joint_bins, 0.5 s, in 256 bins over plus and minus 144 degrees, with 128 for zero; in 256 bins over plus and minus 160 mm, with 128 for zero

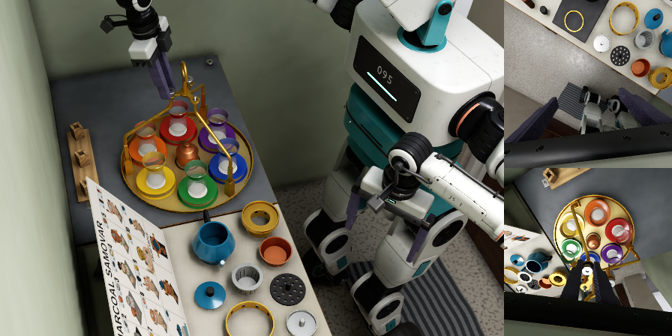R joints 116 49 -116 72 120 -96 65, 495 -340 272, -17 18 -97, -71 -71 -1, 21. L joints 106 66 -87 136 108 -97 97, 300 240 258, 0 0 -100, 43 -90 0, 128. Torso joints 387. Base. Camera 957 722 1352, -36 -53 -76, -86 51 5

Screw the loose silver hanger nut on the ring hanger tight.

129 131 127 131 128 131 141 73 128 128 128 128 128 128 128 255 128 128 128 128
